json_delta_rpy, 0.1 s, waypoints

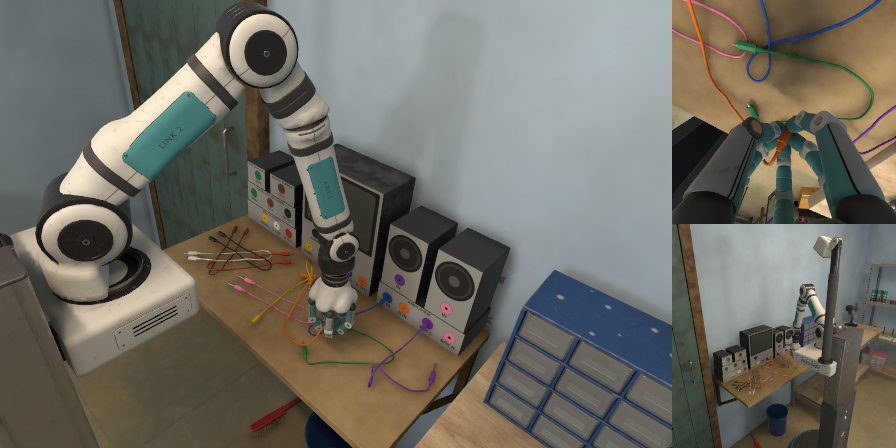R 450 -159 92, 0 1 -100, -31 -95 -1, 7, tips 0 -12 147, 18 -6 145, 6 10 145, -7 9 145, -11 -4 145. Base. Camera -96 -623 853, 63 55 -55, 69 -72 7

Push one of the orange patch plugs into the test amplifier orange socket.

{"arm": {"position": {"x": 17.4, "y": -15.1, "z": -25.2}, "rotation": {"roll": -0.3, "pitch": -2.4, "yaw": 0.1}, "grip": 0.09, "thumb": {"thumb_x": -3.0, "thumb_y": 24.0, "thumb_z": -17.0}, "index": {"index_x": -14.5, "index_y": 5.0, "index_z": -8.5}, "middle": {"middle_x": -15.5, "middle_y": -27.5, "middle_z": -25.5}, "ring": {"ring_x": 12.0, "ring_y": -21.5, "ring_z": -17.5}, "little": {"little_x": 21.5, "little_y": 10.5, "little_z": -16.5}}, "base": {"forward": -0.2, "left": -0.1, "turn_left": 0.0}}
